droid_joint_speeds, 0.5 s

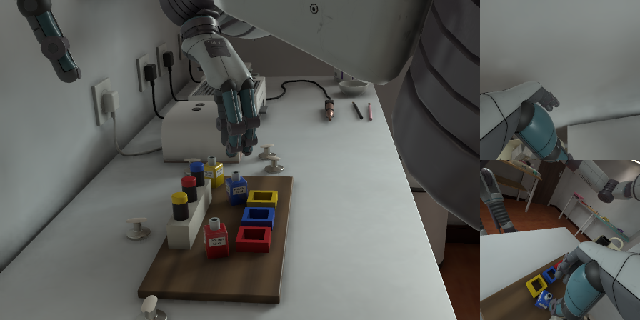R joints 68 73 -36 120 110 -76 -58, 530 -288 122, 0 3 -100, -10 99 3, 42, tips 21 27 153, 34 89 154, 9 89 154. L joints 116 24 -66 97 51 -97 62, 819 -22 310, 0 0 -100, -100 0 0, 119, tips 22 14 152, 30 -130 154, 6 -130 154. Torso joints 353. Camera 702 543 408, -20 -91 -35, -97 23 -4

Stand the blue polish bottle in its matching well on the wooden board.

[-0.12, -0.05, -0.06, -0.05, -0.13, 0.08, -0.10, 0.65, 0.000, 0.000, 0.000, 0.000, 0.000, 0.000, 0.000, 0.000, 0.000, 0.00, 0.00, 0.00, 0.00, 0.00, 0.00, 0.00, 0.00, 0.000, 0.000, 0.000, 0.000, 0.000, 0.000, 0.000, 0.000, 0.000, 0.000]
